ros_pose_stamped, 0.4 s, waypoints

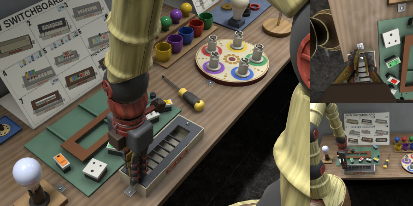R 418 -79 841, 0 0 -100, 100 -1 0, 14. Camera 27 243 1533, 51 -52 -68, -72 -69 -1
pose: {position: {x: 0.4181, y: -0.0786, z: 0.8413}, orientation: {x: 0.710, y: 0.704, z: 0.000, w: 0.002}}
gripper: {position: 0.0144}

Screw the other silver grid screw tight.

pose: {position: {x: 0.4139, y: -0.0800, z: 0.8413}, orientation: {x: 0.370, y: 0.929, z: 0.000, w: 0.001}}
